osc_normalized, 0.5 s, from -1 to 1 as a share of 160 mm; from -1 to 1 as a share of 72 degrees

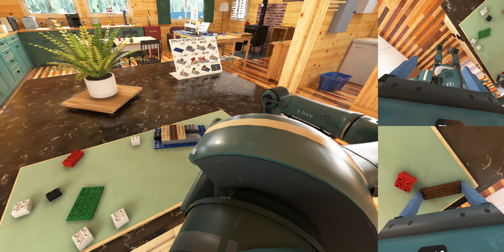R 41 -622 24, 0 0 -100, -91 -41 0, 95. L 312 165 487, 0 0 -100, 0 -100 0, 110. Base. Head -64 35. Camera 68 -79 458, 36 -73 -57, -90 -44 0

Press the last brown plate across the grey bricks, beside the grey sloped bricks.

[0.210, 0.027, 0.282, -0.001, -0.001, 0.206, -0.55, 0.000, 0.000, 0.000, 0.000, 0.000, 0.000, -1.00, 0.000, 0.000, 0.000, 0.000, 0.000]
